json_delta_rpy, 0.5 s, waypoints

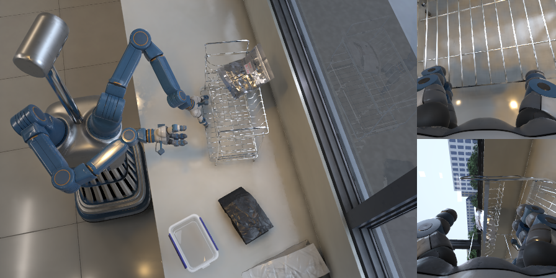R 237 463 313, 13 99 -1, 0 -1 -100, 90, tips 0 -57 116, 15 55 117, -15 56 117. L 18 612 57, 0 62 -78, 98 -14 -11, 115, tips 0 72 115, 15 -71 117, -15 -71 117. Camera 932 378 1870, -38 11 -92, 21 98 3

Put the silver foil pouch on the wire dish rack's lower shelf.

{"right": {"position": {"x": 0.3, "y": 0.0, "z": -0.1}, "rotation": {"roll": -0.1, "pitch": 0.1, "yaw": 0.0}, "grip": 0.63, "thumb": {"thumb_x": 0.0, "thumb_y": 10.5, "thumb_z": 0.0}, "index": {"index_x": 0.0, "index_y": -10.1, "index_z": 0.0}, "middle": {"middle_x": 0.0, "middle_y": -8.6, "middle_z": 0.0}}, "left": {"position": {"x": -15.5, "y": -36.0, "z": 78.7}, "rotation": {"roll": -3.0, "pitch": -3.1, "yaw": 1.7}, "thumb": {"thumb_x": 0.0, "thumb_y": -0.2, "thumb_z": -0.5}, "index": {"index_x": 0.0, "index_y": 0.1, "index_z": 0.1}, "middle": {"middle_x": 0.0, "middle_y": 0.6, "middle_z": 0.1}}}
